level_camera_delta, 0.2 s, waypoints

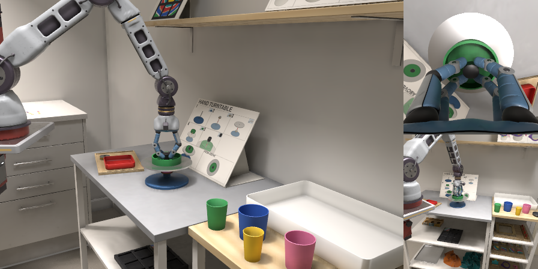R -126 412 1391, 0 100 0, -100 0 -8, 12, tips 19 -14 146, 18 14 147, -18 13 147, -18 -14 146. Base. Camera 523, 0 24 97, 100 -1 0

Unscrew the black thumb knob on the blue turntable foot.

R500500500500500500512t500496500i500506499m500509499r500495500
